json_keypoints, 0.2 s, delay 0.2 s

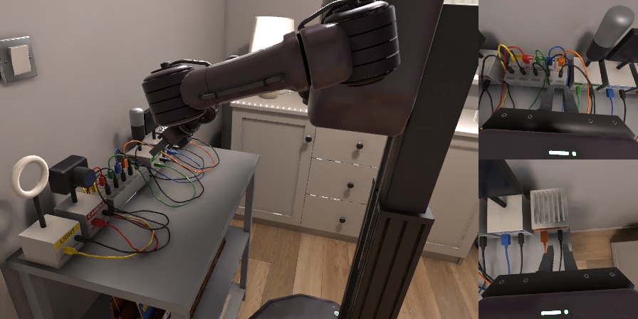R 554 -361 86, 45 0 -89, -1 -100 0, 18. L 563 -60 129, 70 -1 -71, -2 -100 0, 18. Base. Camera 125 759 567, 19 -87 -45, -97 -24 5
{"right": {"points": [500.7, -361.4, 193.8, 554.6, -342.6, 86.6, 554.3, -380.3, 86.4]}, "left": {"points": [478.4, -58.8, 214.5, 562.4, -78.5, 129.0, 563.0, -40.8, 129.2]}, "base": [0.0, 0.0, 0.000]}

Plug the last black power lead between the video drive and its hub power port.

{"right": {"points": [446.0, -318.9, 210.4, 514.1, -300.2, 111.6, 513.9, -338.0, 111.5]}, "left": {"points": [433.8, 29.8, 226.4, 517.7, 10.6, 140.7, 518.1, 48.3, 141.0]}}
